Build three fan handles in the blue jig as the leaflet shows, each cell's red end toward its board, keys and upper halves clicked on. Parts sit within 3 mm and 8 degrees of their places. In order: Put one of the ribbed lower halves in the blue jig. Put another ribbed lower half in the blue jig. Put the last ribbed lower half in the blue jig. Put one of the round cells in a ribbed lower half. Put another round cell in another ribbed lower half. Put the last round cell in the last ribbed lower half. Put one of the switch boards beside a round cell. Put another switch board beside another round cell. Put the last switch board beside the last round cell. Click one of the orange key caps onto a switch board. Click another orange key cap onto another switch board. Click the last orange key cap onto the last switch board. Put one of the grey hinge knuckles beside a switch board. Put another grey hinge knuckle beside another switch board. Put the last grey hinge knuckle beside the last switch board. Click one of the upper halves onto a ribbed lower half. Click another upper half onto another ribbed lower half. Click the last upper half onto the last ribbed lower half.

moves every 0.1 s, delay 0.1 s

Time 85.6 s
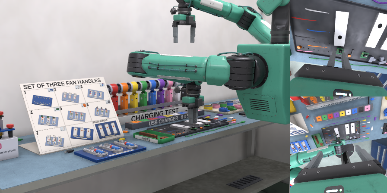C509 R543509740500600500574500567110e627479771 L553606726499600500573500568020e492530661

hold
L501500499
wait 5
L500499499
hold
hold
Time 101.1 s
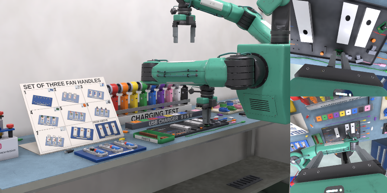C509 R543509740500600500574500567110e627479771 L572609743500600501573500568017e505541681

L501503499
hold
hold
hold
L500499500500500500491
hold
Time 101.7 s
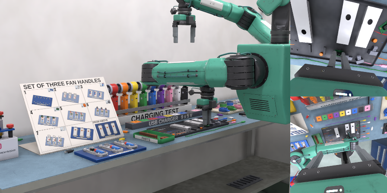C509 R543509740500600500574500567110e627479771 L572610743500600501573500568011e505541681

hold
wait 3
L501496499
L501492499
L500486499
L499483498
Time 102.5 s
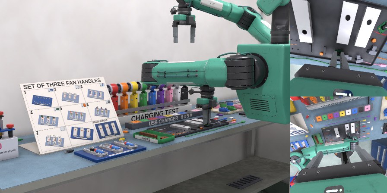C509 R543509740500600500574500567110e627479771 L572608743500600501573500568011e505540681

L496483494
L490485490
L480489482
L471494473e477494468
L464498466e473494459
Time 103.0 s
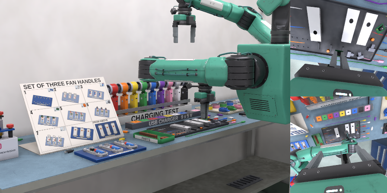C509 R543509740500600500574500567110e627479771 L566601737500600501573500568011e498536671

L459499463
L457499462
L457499461
L458500461
L458499461e485496443
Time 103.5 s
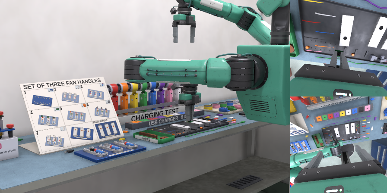C509 R543509740500600500574500567110e627479771 L541601715500600501573500568011e485535642

L458499462e489495443
L458499462e492498441
L458500462e496501441
L458499462e501499443
L458499462e504498444
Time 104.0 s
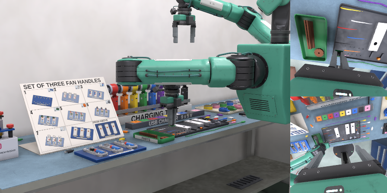C509 R543509740500600500574500567110e627479771 L518601694500600501573500568011e482533610

L458499462
L457498462
L457498462499500500500
L458499463
L458499463
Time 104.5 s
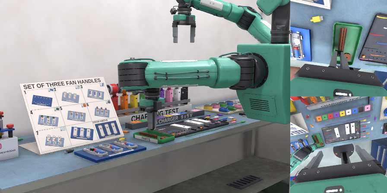C509 R543509740500600500574500567110e627479771 L496601673500600500573500568011e488534582

L458499462
L458499462
L458499462
L458499463
L461501465
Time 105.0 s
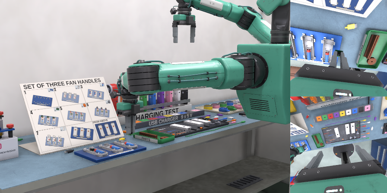C509 R543509740500600500574500567110e627479771 L475601654500600500573500568011e497535564

L465504468
L471507474
L477509480
L485509486
L493507492
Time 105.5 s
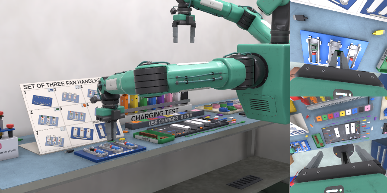C509 R543509740500600500574500567110e627479771 L459605640500600499573500568011e501535558

L498503497
L500501499
hold
hold
hold
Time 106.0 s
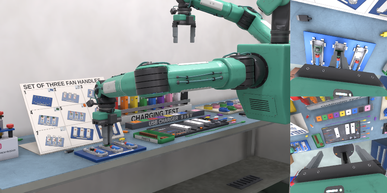C509 R543509740500600500574500567110e627479771 L457607638500600499573501568011e501535558

hold
hold
L502498501
hold
L502498501
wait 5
L501501500
L501503499
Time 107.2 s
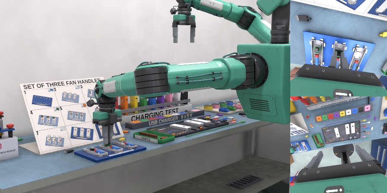C509 R543509740500600500574500567110e627479771 L458607639500600499573501568011e501535558

L501504499
L501503500
hold
hold
hold
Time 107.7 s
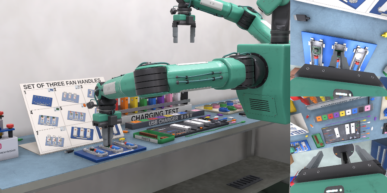C509 R543509740500600500574500567110e627479771 L458608639500600499573501568011e501535559

L501499499500500500510
L501499499500500500506
hold
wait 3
L501496500
L501492500
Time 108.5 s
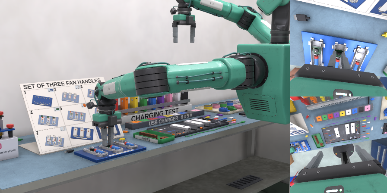C509 R543509740500600500574500567110e627479771 L457608639500600499573501568017e501535559

L502489501
L503487502500499501500
L506487505500498500500
L510489510500496500500
L518494520500494500500
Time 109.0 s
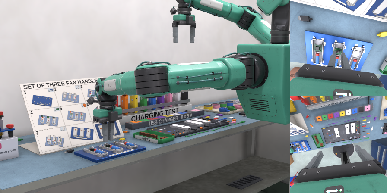C509 R543509740500600500574500567110e627479771 L459603640500600499572500570017e501535559

Re498501499 L526497529500493500500e489497516
L532499536500493500500e486496522
L535498540500493500500
L538499541500493500500
L538499541500493500500
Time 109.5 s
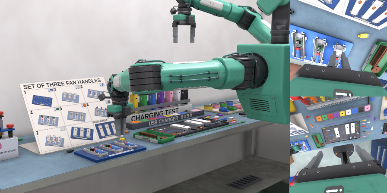C509 R543509740500600500574500567110e627479771 L475602660500600499561501579017e494534570

L538499542501492500500
L538499542501492500500e483498540
L538499542500493500500e484498545
L538498542500493500500e486499547
L538498542500493500500e488501549
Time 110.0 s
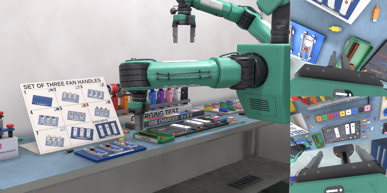C509 R543509740500600500574500567110e627479771 L492602681499600500551501586017e485534592

L538498542501493500500e491500551
L538499541501493500500e494500552
L537499541500492500500e496501554
L537499542500492499500e500502556
L538499543500493500500e503502556
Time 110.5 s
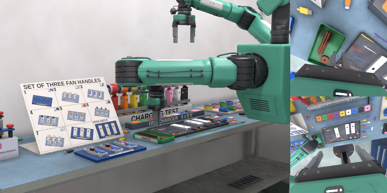C509 R543509740500600500574500567110e627479771 L512602704499600500539500592017e482534620

L538499542501493500500e507503556
L537499541501493500500e510502555
L537499541501493500500
L538499542500493500500
L538499542500493500500
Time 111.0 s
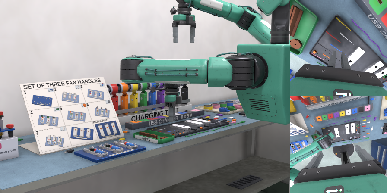C509 R543509740500600500574500567110e627479771 L531602727500600500526500597017e487535649

L537499542501493500500
L537499542501492500500e525502549
L537499542501492501500e528500548
L537499542501493501500e530502545
L537499541501493500500e532504542
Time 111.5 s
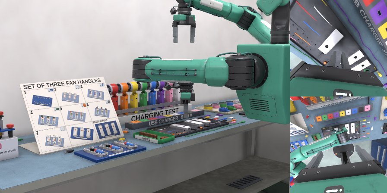C509 R543509740500600500574500567110e627479771 L550602750499600500512500599017e501536676

L537499541501493500500e536505542
L537499541501493500500e539504541
L535500538501493500500e539504537
L531501535501493500500
L525504528501494500500
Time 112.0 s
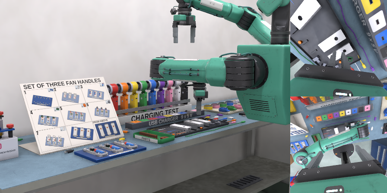C509 R543509740500600500574500567110e627479771 L568602772499600500499500600017e520538696

L519507521501495500500
L512508514
L507506508
L503504503
L501501500500499500500
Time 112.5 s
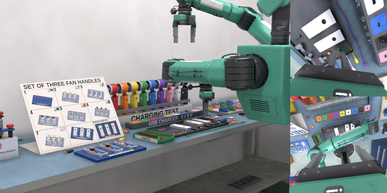C509 R543509740500600500574500567110e627479771 L576606781499600501493499600017e528541702

L500500499
hold
hold
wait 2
L499499497
hold
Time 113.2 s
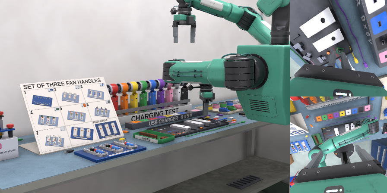C509 R543509740500600500574500567110e627479771 L576607781499600501492499600017e528541702

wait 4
L500499499
hold
hold
L500499500
L499499502
L499499502
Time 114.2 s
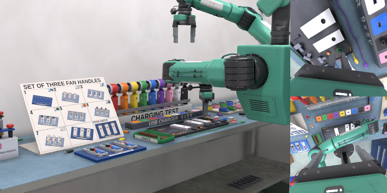C509 R543509740500600500574500567110e627479771 L575607781499600501492499600017e528541702

L499500501
L500502500
L500505500
L500506499
L500506499
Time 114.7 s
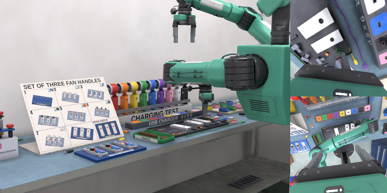C509 R543509740500600500574500567110e627479771 L575609782499600500492499600017e529542702

L500506499
L500505499e503501502
L500503499
L500502499
hold
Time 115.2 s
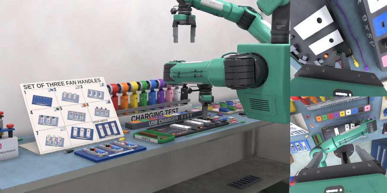C509 R543509740500600500574500567110e627478771 L575611782499600501492499600017e529543702

hold
hold
hold
L500499499500500500491
hold
hold
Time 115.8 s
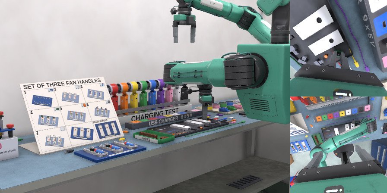C509 R543509740500600500574500567110e627478771 L575612782499600500492500600011e530543702

hold
L501499499500500500497
L501499499500500500497
L500499498500500500504
hold
L500499499
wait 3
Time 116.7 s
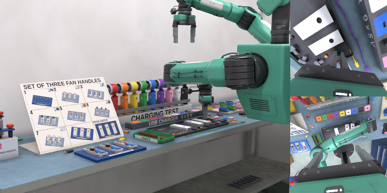C509 R543509740500600500574500567110e627478771 L575612782499600500492500600011e530543702

L500495499
L500491499
L500485498
L499482497
L496480494500502500500
L491481488500504500500
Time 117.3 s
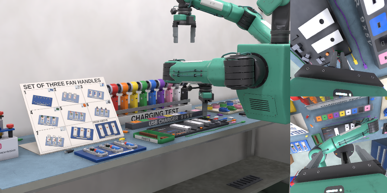C509 R543509740500600500574500567110e627478771 L575605782499600500493499600011e528540701

L483486478500507500500
L475492469500508500500e467494476
L469496461500508499500e461494469
L465498456499508499500
L463500454499509500500
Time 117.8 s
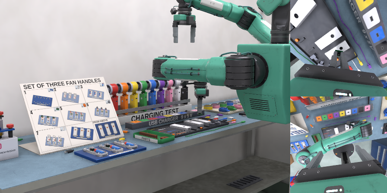C509 R543509740500600500574500567110e627479771 L563600767500600501506499600011e510536687

L463499454499509500500
L464500454499508500500e466496456
L464500454499508500500
L464499455499508500500
L463499455499508500500
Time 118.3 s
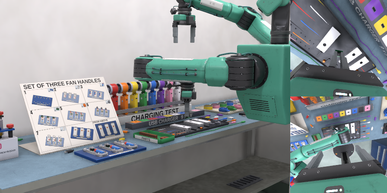C509 R543509740500600500574500567110e627479771 L544601742500600501521499598011e492535662

L463499455499509500500
L464500454500509500500e480496447
L464499455500508501500
L464499455500508501500
L464499455499508500500
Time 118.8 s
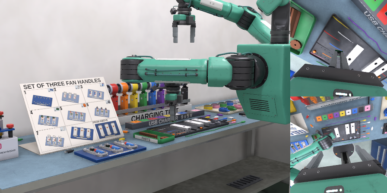C509 R543509740500600500574500567110e627479771 L524600718499600501536499593011e483534632

L464499456499508500500
L465499456499508500500e497499446
L465499456500509500500e501498446
L465499456500509500500e504499446
L465499456500508501500e509499449
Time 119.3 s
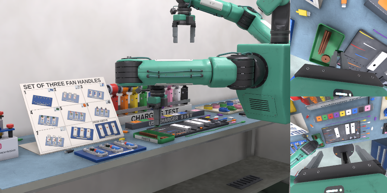C509 R543509740500600500574500567110e627478771 L505601694500600501551500586011e483533602

L464499456499508501500e510499450
L464499456499508500500e512501452
L464499456500508500500e515502455
L465499456500509501500e516502458
L467501459500509501500e516502464
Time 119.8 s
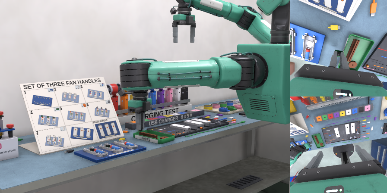C509 R543509740500600500574500567110e627479771 L484601667499600500565500576011e491534575

L470503463500508501500e514501471
L475507469499507500500
L481509476499506500500
L488509485
L494507491500501501500
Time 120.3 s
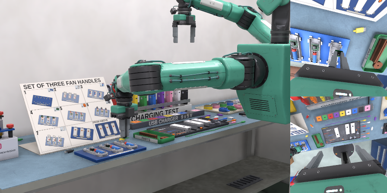C509 R543509740500600500574500567110e627479771 L472604653500600500573500568011e497534564

L498504496
L500502499
L501500500
hold
hold
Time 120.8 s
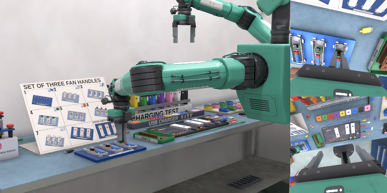C509 R543509740500600500574500567110e627479771 L471607651499600500573501568011e498535564

hold
hold
L503498501
hold
L502498501
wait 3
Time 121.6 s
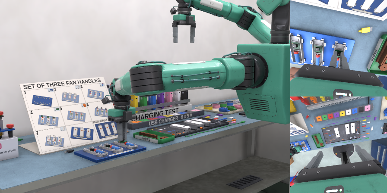C509 R543509740500600500574500567110e627479771 L471606652499600500573501568011e497535564

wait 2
L501501500
L501503500
L502503500
L502503500
L501502500
L501501500
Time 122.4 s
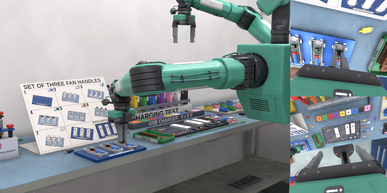C509 R543509740500600500574500567110e627479771 L471608652499600500573501568011e497535564

hold
hold
hold
L501499500500500500510
L501499500500500500506
hold
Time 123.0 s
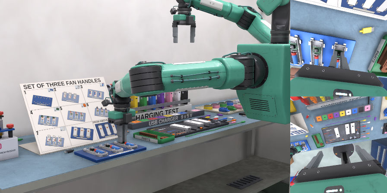C509 R543509740500600500574500567110e627479771 L471609652499600500573501568017e497535564

hold
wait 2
L501496500
L501493500
L502489500
L503486501500501501500
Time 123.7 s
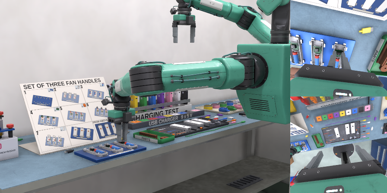C509 R543509740500600500574500567110e627479771 L471606652499600500573501568017e497535564

L506487504500505501500
L511489508500509500500
L520494514500516500500
L528497520500523500500
L535499526500530500500
